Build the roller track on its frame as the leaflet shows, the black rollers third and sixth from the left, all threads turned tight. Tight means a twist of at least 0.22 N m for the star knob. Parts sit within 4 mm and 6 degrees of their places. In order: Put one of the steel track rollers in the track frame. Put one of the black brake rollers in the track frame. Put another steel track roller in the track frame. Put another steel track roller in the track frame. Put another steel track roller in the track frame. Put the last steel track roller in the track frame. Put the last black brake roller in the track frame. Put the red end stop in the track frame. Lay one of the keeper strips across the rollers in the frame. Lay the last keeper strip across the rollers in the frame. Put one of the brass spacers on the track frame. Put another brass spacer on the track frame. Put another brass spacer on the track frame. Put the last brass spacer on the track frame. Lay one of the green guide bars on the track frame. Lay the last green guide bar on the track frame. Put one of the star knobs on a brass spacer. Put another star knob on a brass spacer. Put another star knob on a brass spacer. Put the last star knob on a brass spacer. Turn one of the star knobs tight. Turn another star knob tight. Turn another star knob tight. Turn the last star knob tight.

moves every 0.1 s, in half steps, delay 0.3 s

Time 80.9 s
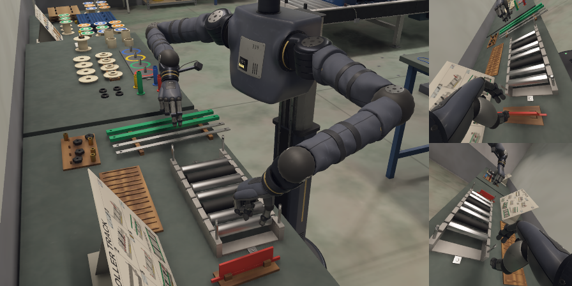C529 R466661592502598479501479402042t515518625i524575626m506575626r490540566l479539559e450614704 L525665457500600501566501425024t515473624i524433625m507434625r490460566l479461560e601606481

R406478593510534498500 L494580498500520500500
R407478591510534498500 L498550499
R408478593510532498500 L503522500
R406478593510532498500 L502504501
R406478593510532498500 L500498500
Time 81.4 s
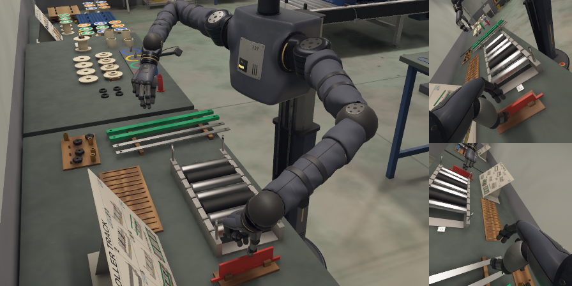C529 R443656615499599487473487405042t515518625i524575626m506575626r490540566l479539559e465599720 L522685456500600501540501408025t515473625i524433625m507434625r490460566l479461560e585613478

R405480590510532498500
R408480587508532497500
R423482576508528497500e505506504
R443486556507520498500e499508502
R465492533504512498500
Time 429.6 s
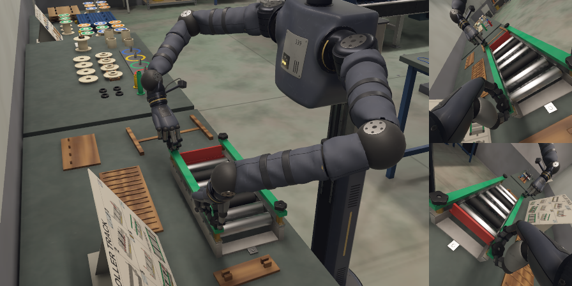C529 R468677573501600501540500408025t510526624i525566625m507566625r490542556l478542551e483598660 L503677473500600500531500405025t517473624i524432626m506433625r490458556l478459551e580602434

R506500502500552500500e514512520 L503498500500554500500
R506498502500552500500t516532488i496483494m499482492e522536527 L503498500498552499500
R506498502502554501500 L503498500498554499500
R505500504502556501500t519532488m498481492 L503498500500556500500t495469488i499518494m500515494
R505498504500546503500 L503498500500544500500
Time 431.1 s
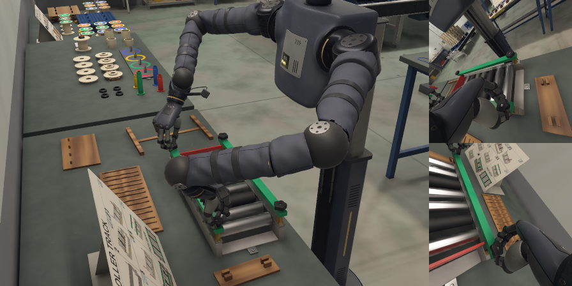C529 R467677573500600500446500416023t509527623i525567626m506564625r490543556l478542551e490601669 L504677473500600500438501422025t520473624i524433625m505434625r490457556l478459551e558606442

R522496487498544499500t508528489i498481494m500491496 L502496504502546501500t486469487i498514496m501515494
R523496486498532499500 L499496504502534501500
L502496504500520500500
L504498501500508500500
hold
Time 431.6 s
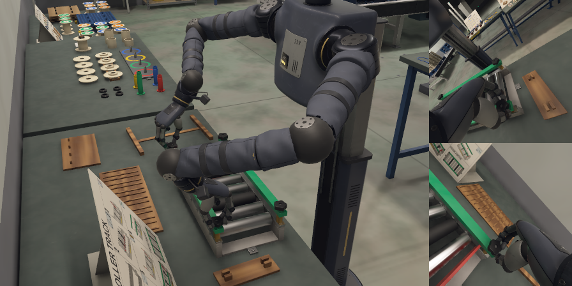C529 R466677575499600501416500445015t509532622i522567626m506557622r490543556l478542551e490608667 L504677473501600500413500451024t521473624i525435625m504434625r490457556l478459551e551605445

Rt511522491 Lt495470488i496516495
L507498501502510501500
L509498502502526501500
L510498501500542500500e482490508
L508498497499550502500t505473490i497517494e482486508
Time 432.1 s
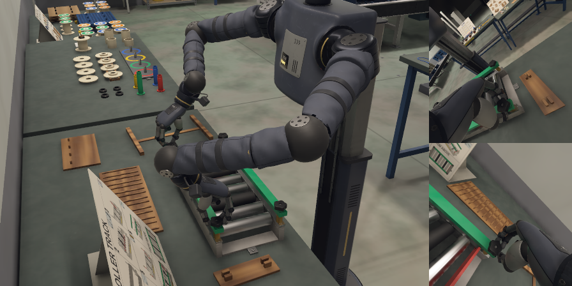C529 R466677575499600501412499452012t506535621i524567626m506558623r490543556l478542551e489609665 L503677473501600500409500458025t512473624i526433626m505433625r490457556l478459551e550605446

L507496492499548502500t513482495i497517494m500510495
L502496489500544503500t517484495i497518494m500512495
L501496487500532500500i496518494
R520496483 Lt513491498i497518495
L495502488499504502500t512491497i497518494m499512495
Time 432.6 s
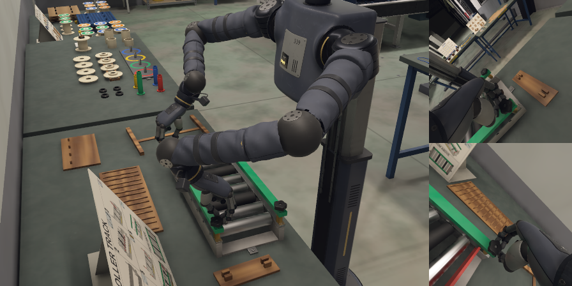C529 R466677575499600500412499452011t505537620i524567626m506558623r490543556l478542551e489609665 L505677475500600500400500492000t501451615i525436625m506442623r490457556l478459551e546603448

Li497519494m499513495
Lt512490497i496520493m498514494
Rt511516494i498484494m499494496l500500501 Lt511494499i497517494m498512495r500500501
Rt510503500i499493498m499503500r500498504l501499503 Lt507509504i500505497m499500498r500501504l500500503
Rt508487503i499504499m500513502r501496506l501498507 Lt506528508i501491499m500487500r500502508l501502507
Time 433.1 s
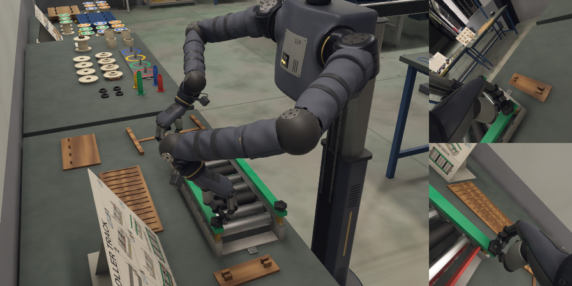C529 R466677575499600500412499452011t505537620i524567626m507558623r490543556l478542551e489609665 L505676475501600500400501507000t506447615i523438626m508442624r490457556l478459551e546603448

Rt507481504i499507500m500516503r500499505l501497506 Lt506535508i501486499m500483500r500502505
R514496483t509480503i500506499m501516502r500500503l500499505 Lt507540509i500485500r500500502l500501503
Rt506488502i500504500m501510501r500500502l500499503 Lt513538506i500492500r500500502l500500502
Rt503497501i500502500m501504500r500499503 Lt515530503i500498500l500500502
Rt501501500i500500501m500499500r500500502 Lt513516500
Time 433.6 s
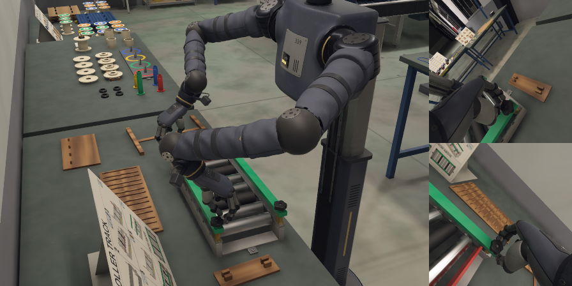C529 R468677574500600500413499451030t511527623i523574626m506570625r490540562l479540556e489610665 L505676475501600500400501508010t503456618i523432625m506432625r490459562l479461557e545602448

R499486502i500499500m500497500r500500502 L500486503t502495500r500500502
R503462503500500500500 L503464503t496488500e504478493
R509450502500492500500r500500501 L510454506500492500500t495487500e504464490
R517456505500476500500 L522462517500480500500t497493500r500501501e513466485
R527472508500456500500 L540478530500466500500e530486478
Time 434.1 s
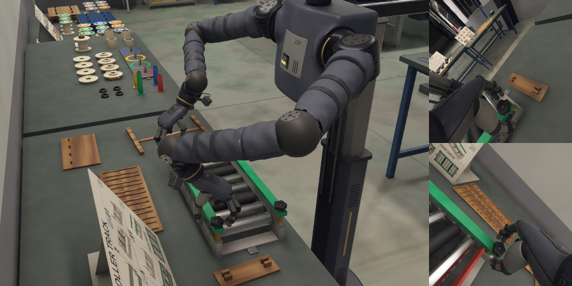C529 R468676573500600500413500450045t515518624i524577626m507578626r490540565l478539559e489609664 L504676473500600500400500507056t520495624i524424625m506425625r490459564l479461559e545602448

R538488512500440500500 L560490544500448500500e546502471
R545498515500434500500 L572498555500438500500e562506466
R548500515498430499500 L578500560503434500500
R546500514500430497500 L578500560503432500500
R545500513500430500500 L578500557503432500500
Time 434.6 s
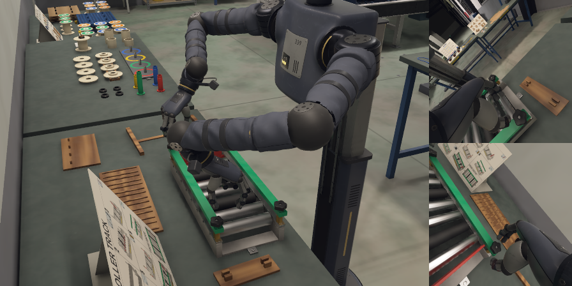C529 R474667574500600500432500427043t515518624i524576625m507576626r490540566l478539559e492602672 L512668480500600499402500482043t515482624i524424625m506425625r490460566l479461559e552597443

R545500513500430500500 L574500549502434501500
R545500513500430497500 L572500534500436500500
R546500514500428497500 L564500503501444498500
R546500514500428500500e488490489 L554502462503454500500
R546500514500428500500 L539506446502466501500
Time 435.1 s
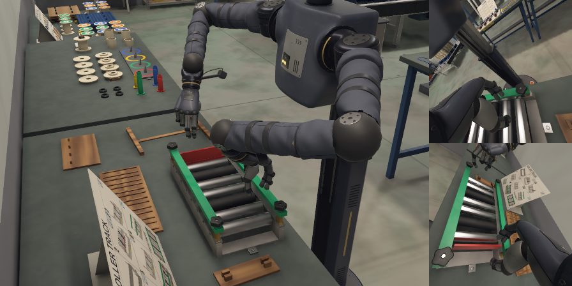C529 R487667578499600500491500400043t515518624i524576625m507576626r490540566l478539559e496594678 L533668495499600499430499428043t515482624i524424625m506425625r490460566l479461559e573598435

R545500513501428498500 L523512456502478501500
R545502513501430498500 L510512477500490500500
R545502515501430498500 L502508491
R545500515501428498500
R543500514501430498500e467500455
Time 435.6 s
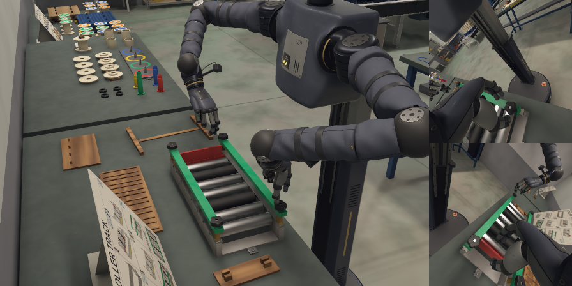C529 R499667582499600500554500416043t515518624i524576625m507576626r490540566l478539559e493593675 L546669488499600500463500407043t515482624i524424625m506425625r490460566l479461559e598594432

R539504510500440500500
R529512507500458500500
R517514505501476498500
hold
R500502503500498500500
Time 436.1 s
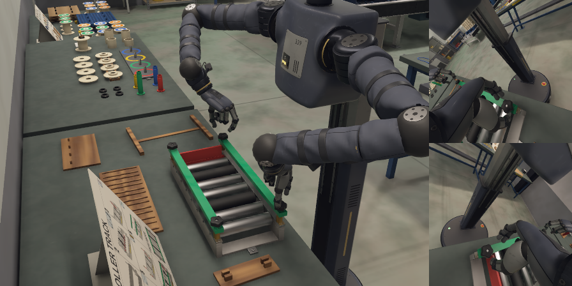C529 R511667586500600500594500465043t515518624i524576625m507576626r490540566l478539559e486594665 L546670487500600500464499407043t515482624i524424625m506425625r490460566l479461559e599594432

hold
hold
R495516503t500502500i500498500m500498499 L500514503t500497500i500501500m500501500
R488532508t500510498i500495499m499494498r500500499l501501499 L500528506t501488499i500506500m500506499r500499498l500500499
R486538509t500504500i500498500m500497500r500500501l501500500 L502532507t500495500i500502500m500502500r500500499l501500500
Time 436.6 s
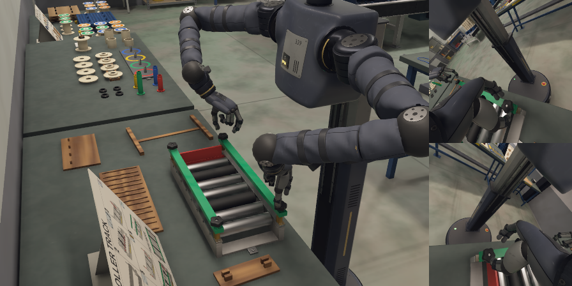C529 R513669587500600500597500475043t515518624i524576625m507576626r490540566l478539559e485596663 L546670487500600500464499407043t515482624i524424625m506425625r490460566l479461559e599594432

R488534511t500499500m500500501 L502528507t501486497i499508499m500507498r500500498l500500498
R495520506m500502501r500500501 L502518504t499506501i500498501m500497501r500500501l500500501
Rt500497501i500501500 Lt499507501i500498501
Lt499508501i501496500
Lt500504500
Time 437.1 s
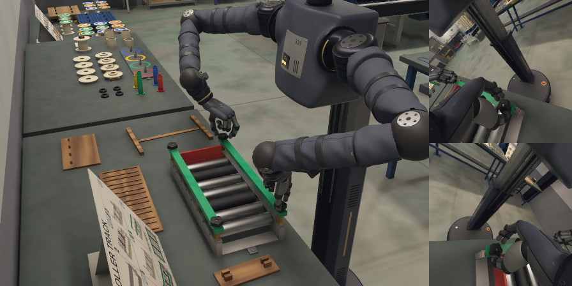C529 R511676588500600500597500475036t515522624i524573625m506573625r490540566l479539559e485599663 L546676488500600499464499407031t516475624i523428625m506429624r490460565l479461559e597597432

Rt500505500i500496500m500495500 Lt500494500i500506500m500504500
Rt500507500i500495500 L499498502501500498500t500493500i500505500m500505500
R500500500500502500500i500495500m500495500 L500498503t500494500i500505500m500505500
R500500500500512500500t500506500i500495500m500495500 L502500501500510500500t501500500i500506500m500505500
R501500498500524500500t500500499i500495500m500499500 L502500501500524500500m500505500
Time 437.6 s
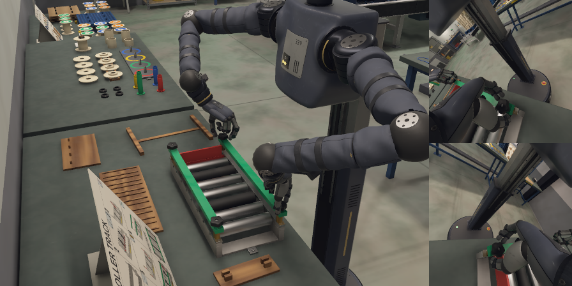C529 R511677588500600500597500475038t515520625i524574625m506573625r490540566l479539560e485599663 L546677489500600500464499407039t515481624i524427625m506426625r490460566l478461560e596597432

R500500500500532500500t500508498i500497499m500497499 L500500503500534500500i500505500m500502500
R500500500500538500500t502522493i499492497m500491496r500500497l500501498e520494531 L500500500500538500500t500490498i499502499m500503499
R500500500500542500500t505535487i498486495m499485493l500500497 L498500499500540500500t500475493i498508497m500508496r500500497l501500498e462502501
R500500500500540500500t507537485i497483495m499483493r500500497 L498500499500540500500t501464487i498514495m500515493
R503498500499524502500i497484495r500500497l501500497 L499498502500526500500t501463486i498517494m499516493l501500497
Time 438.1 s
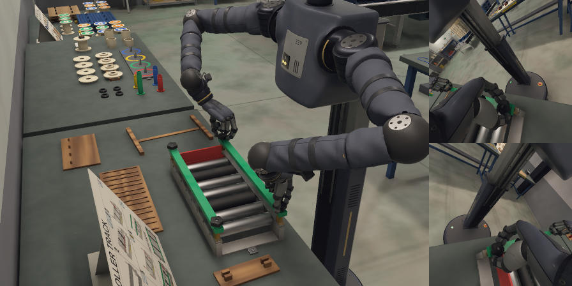C529 R511677588500600500592500460029t514524624i524568626m506568626r490540566l479539560e488599667 L547677489500600500450500414030t516479625i524434626m506433626r490460566l478461560e592598432

R501498498499508502500t511536486r500500497 L502498501t498465486i498519494m499517493r500500497l501500497
Rr500500497l501501498
Rt513536485r500500497l500500498 Lt495465485m500515493r500500497l500500498
Lr500500497l500500498
Rt514536485r500501497l500500498
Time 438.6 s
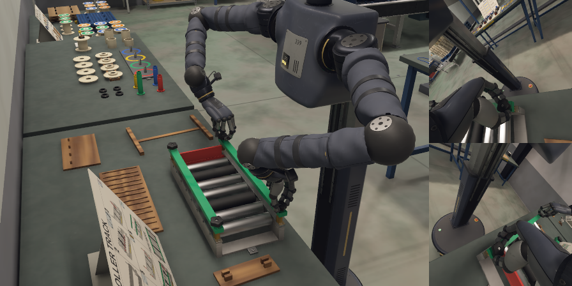C529 R511677589500600500579500438025t509527624i524566625m506567625r490540562l479539555e492598673 L546677489500600500429500429025t521474624i524434625m505435625r490460563l479461557e585599433

R501498498500510500500 L502500501500508500500t494465485r499499497l500499498
R501498498500522500500 L502500501500522500500
R503498497500532500500t515536485i497484495r500501499l500501499 L502498501500532500500
R503498497498534499500 L502500501500534500500t492465485i498519493r500499499l500499498
R503498500498534499500 L500500503500534500500
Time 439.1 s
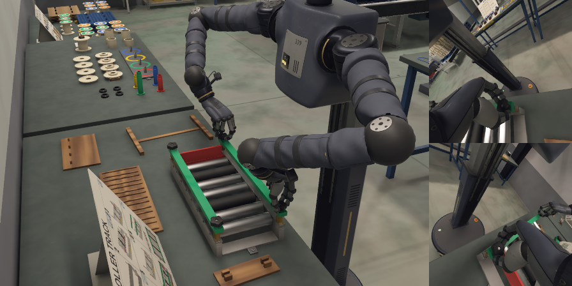C529 R510677588500600501577500436025t510527624i524566625m506567625r490540558l479540552e493598673 L546677489500600500428500430025t520474624i524434625m505435625r490460559l479460553e585599433

R504498501500532500500t517537484i497483494m500487494r499501499l500501499 L500498503500532500500t490466486r500499499
R504498501500524500500e511492512 L500498503500524500500
R507498504500512500500 L503498503500514500500t488466486r500499499
Rt518536484i496481493m500490495r500501499l500501500 L504498501
hold
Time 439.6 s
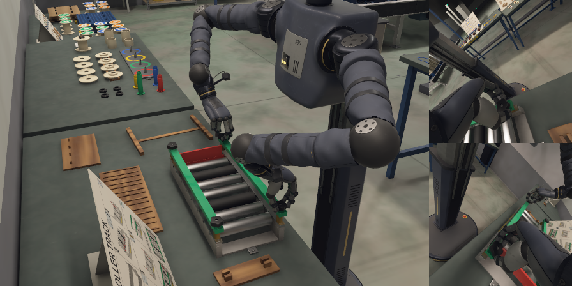C529 R510677588500600500556500417022t509528624i524567625m505563624r490541557l478541551e497598678 L546677489500600500412500453023t522473624i525434625m504435625r490458557l478459551e578601434

R510498504
Rt510519494i499490497m500495498 Lt496482494i498510497m501508497
Rt499500500i501500500m499500500r500499500 Lt501500500i500501500m500501500
Rt500499500i501501500m500501500l500499500 Lt500501500i500499500m500499500
Rt501498500i501503500m500503500 Lt500502500i500497500m500497500
Rt502498500i501504500m500504500 Lt499502500i500496500m500496500
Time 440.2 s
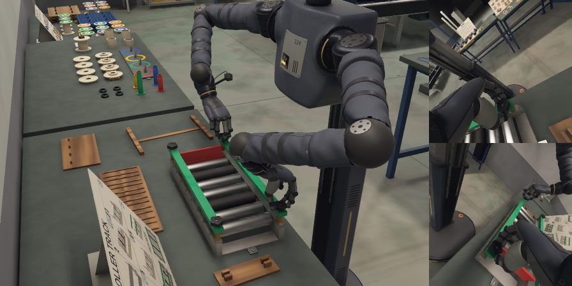C529 R509677587500600499552500415022t510528623i523567625m506563623r490543556l478542551e498597679 L546677489501600500410501457024t516474624i525433625m504435624r490457556l478459551e577601434

Rt504493500i500508500m500508500r500499502l501500501 Lt499507499i500492500m500491500r500501502l500501501
Rt506491500i500507500m500511501r500499504l501497503 Lt498508500i499493500m501490501r500503503l500502505
Rt507492500i500504500m501508501r500499507l501498505 Lt498506500m502493501r500502506
Rt504497500i500501500l500499503 Lt499502500i499498500m502497500r500501504
Rt501501500r500499504l500500502 Lt500499500
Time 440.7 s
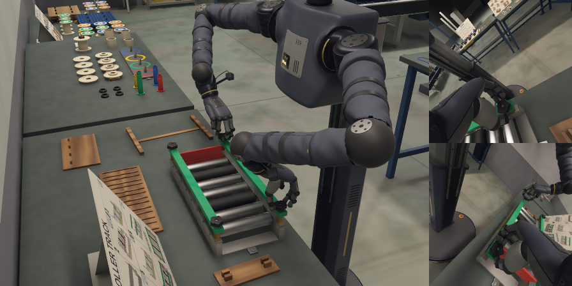C529 R511677588500600500552500415034t509522624i524573625m506569624r490541556l478541551e498597679 L547677489500600500409501458035t517479624i525428626m503430625r490458556l478459551e577601434

R500488500r500500502l500500502 L500486500m501500500r500500502l501500502
R500466500r500500502 L502460501
R507446504500490500500r500500502 L514430505r500500502
R517430507500472500500r500500502l501500502 L535406512r500500502l500500502e535456488
R529426509500456500500 L545408515r500500502e539458489
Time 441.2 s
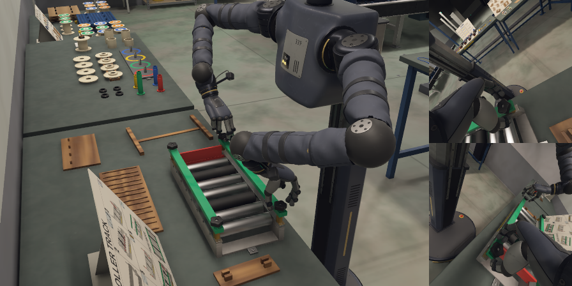C529 R511676588500600500552500415045t515516624i524577625m507576625r490540564l478539556e498596680 L547676489500600500409500458045t515484624i524423626m506423625r490460562l478461556e577601434

R536430510500444500500 L542428513r500500502l500500502
R533444511501444498500l500500501 L529458509
R525458508501456498500l500500501 L510482504
R514474505501472498500
R507490504
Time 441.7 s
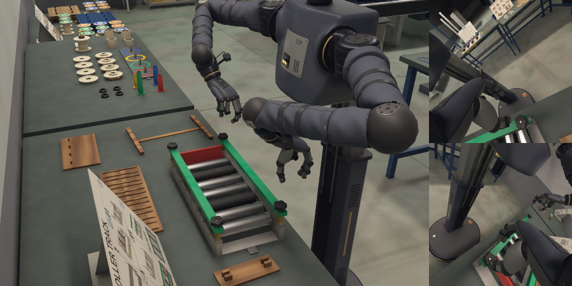C529 R516658590500600499575500434045t514517624i524577625m507576625r490540566l479539559e498591680 L555655492500600500409500458045t515483624i524423626m506423626r490460565l478461559e585592432

hold
hold
hold
hold
hold
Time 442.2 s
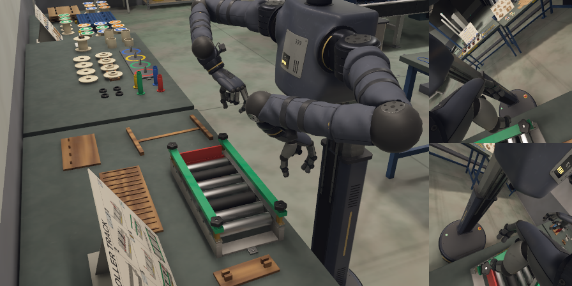C529 R520652592500600500588500452045t514517624i524577625m507576625r490540566l479539559e495589677 L556652492500600500409500458045t515483624i524423626m506423626r490460566l479461560e586591432

hold
L502500501
hold
hold
hold
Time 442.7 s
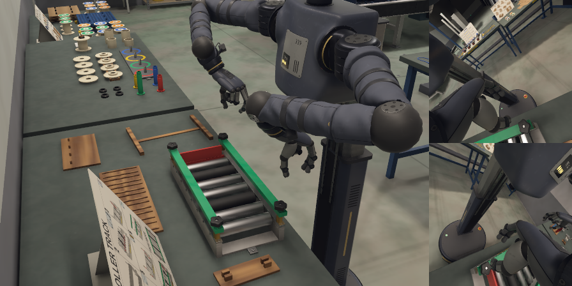C529 R520652591500600500588500452045t514517624i524577625m507576625r490540566l479539559e495589677 L556652492500600500409500458045t515483624i524423626m506423626r490460566l479461560e586591432

hold
hold
hold
hold
hold
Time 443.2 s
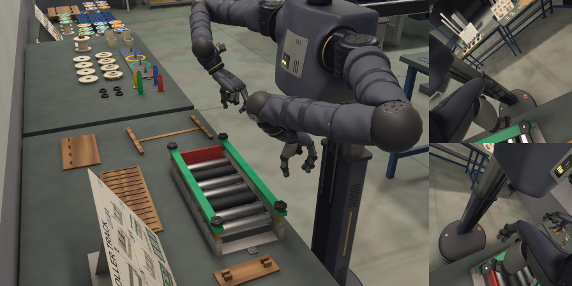C529 R520652591500600500588500452045t514517624i524577625m507576625r490540566l479539559e495589677 L556652492500600500409500458045t515483624i524423626m506423626r490460566l479461560e586592432

hold
hold
hold
hold
hold
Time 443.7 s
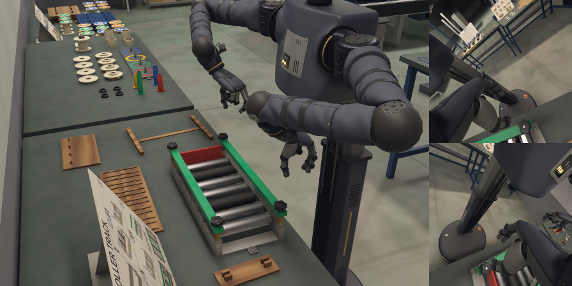C529 R520652592500600500588500452045t514517624i524577625m507576625r490540566l479539559e495589677 L556652492500600500409500458045t515483624i524423626m506423626r490460566l479461560e586592432

done
